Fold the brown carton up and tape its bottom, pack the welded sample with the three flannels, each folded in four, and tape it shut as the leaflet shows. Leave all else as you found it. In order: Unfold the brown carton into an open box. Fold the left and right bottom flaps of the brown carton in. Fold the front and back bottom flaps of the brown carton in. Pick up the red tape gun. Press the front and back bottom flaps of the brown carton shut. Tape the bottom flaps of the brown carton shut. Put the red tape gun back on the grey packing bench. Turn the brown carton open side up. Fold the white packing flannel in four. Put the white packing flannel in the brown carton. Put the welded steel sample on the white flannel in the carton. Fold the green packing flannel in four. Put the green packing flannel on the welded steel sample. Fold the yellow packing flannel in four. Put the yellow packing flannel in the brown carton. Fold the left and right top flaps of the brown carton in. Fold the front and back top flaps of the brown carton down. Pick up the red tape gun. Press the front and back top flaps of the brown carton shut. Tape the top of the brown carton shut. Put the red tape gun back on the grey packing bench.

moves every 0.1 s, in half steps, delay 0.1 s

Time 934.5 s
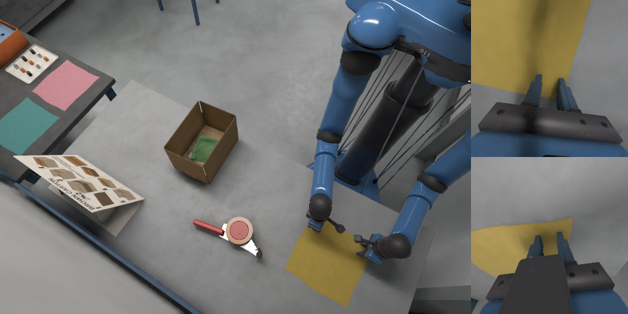C565 R567810314515598491551500586030e579767395 L607811290485598509551500586031e666768344

R469484459503500499500 L474484455
R462492448 L469492443501502498500
R458496443 L468496438
R457498445501500498500 L466498437501500498500
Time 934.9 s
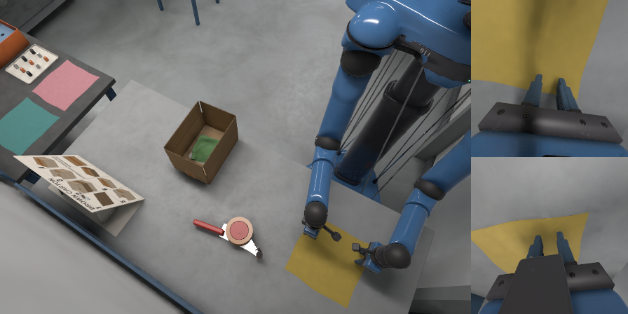C565 R562806307515598492551499586030e575764384 L602807282485598509551500586031e659765335

R457496445 L467496439
R458496446502500501500 L467494439501500498500
R458496446502500501500 L467496439
R458496446501500498500 L468496438500500500500
